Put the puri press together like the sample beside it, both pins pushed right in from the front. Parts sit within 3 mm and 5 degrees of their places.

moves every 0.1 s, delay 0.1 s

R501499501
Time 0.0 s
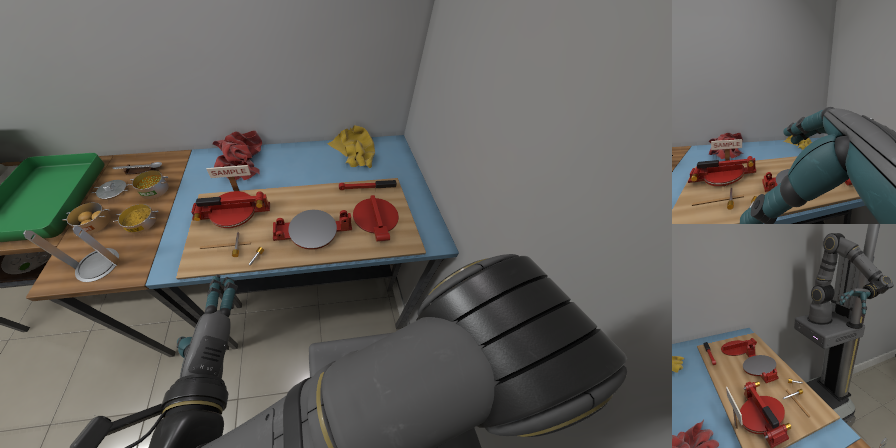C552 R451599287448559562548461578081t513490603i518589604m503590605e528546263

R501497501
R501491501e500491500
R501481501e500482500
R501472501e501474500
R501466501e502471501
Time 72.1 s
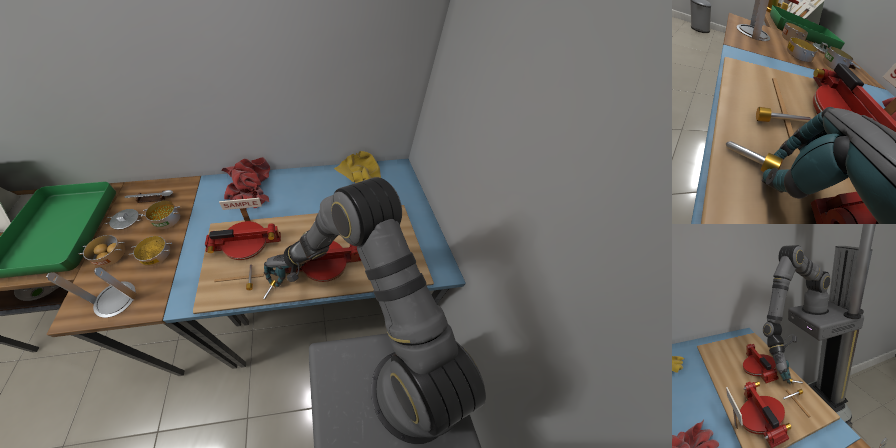C552 R453686341483593467412500547003t513527604i513551605m505534554e511576317

hold
Rt502519493
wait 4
R500490502500502500500
R499481503500505500500
R499472505500511499500
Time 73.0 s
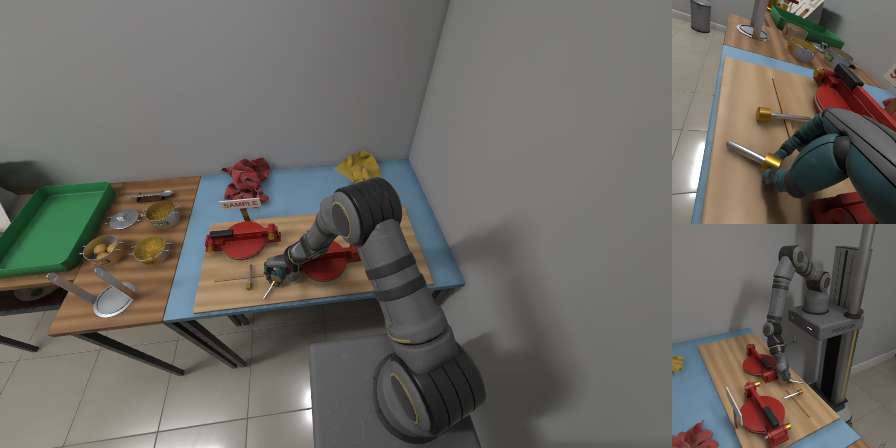C552 R453685342482593467412500548003t513527604i513551605m505534554e511575316

R498468507499517498500
R499468508498522497500
R501469508497524496500
R503473507496525496500
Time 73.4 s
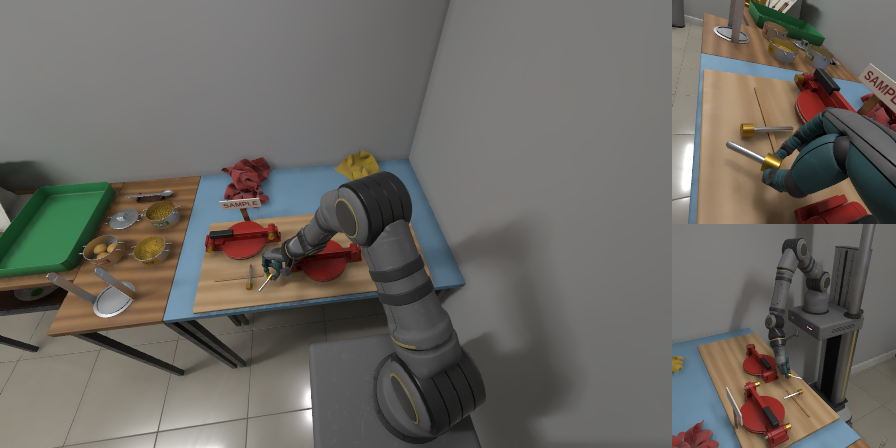C552 R452676344479593470422503562003t513527604i513551605m505534554e513567310

R505476506496526496500
R506480505495526496500
R508482504495526496500
R509484504495525496500
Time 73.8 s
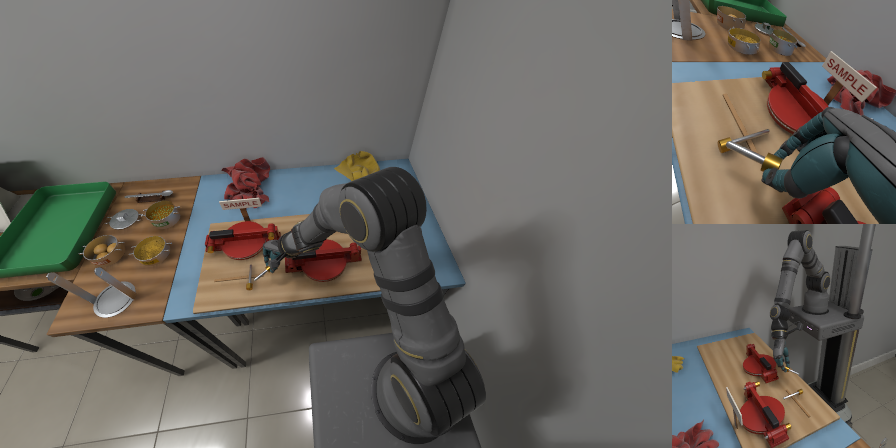C552 R453669345476593472439508579003t513527604i513551605m505534554e514562305

R510486503495525497500
R511488502495526497500
R511490501495526498500
R512490501495526499500
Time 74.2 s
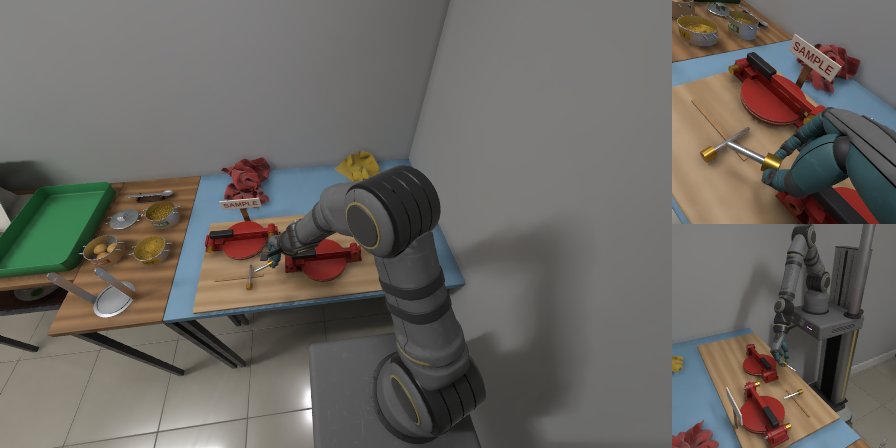C552 R456664347471592474467515593003t513527604i513551605m505534554e515557299

R513492501495526499500
R514493501496526499500e499492486
R515494500497526500500e498493485
R516495499497526500500e496493484
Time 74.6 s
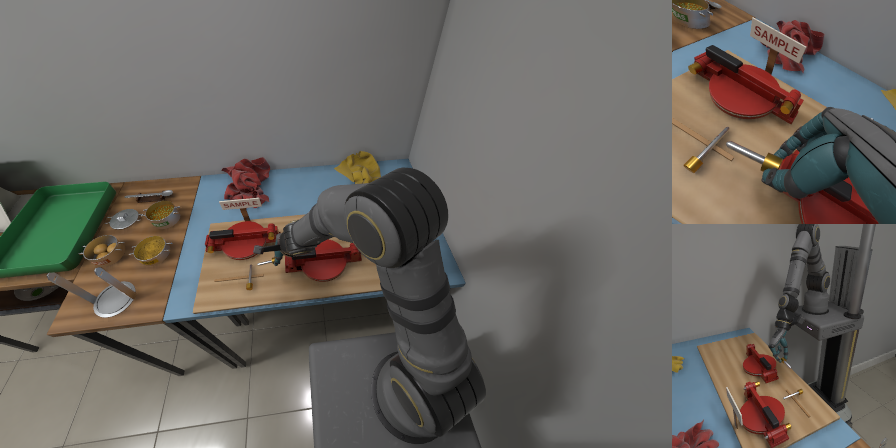C552 R459662347465591478494521598003t513527604i513551605m505534554e515554295

R516495499498526501500e496494484
R517496498499527501500
R517497498500527501500
R519498498500527500500
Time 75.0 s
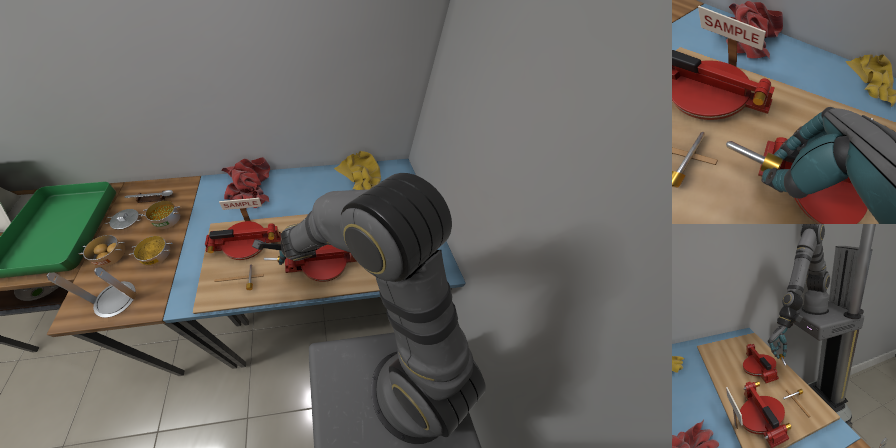C552 R464661347459591487521523595003t513527604i513551605m505534554e514553290

R519499498501526500500
R520500497501526500500
R521501496502526500500
R522501496503526500500
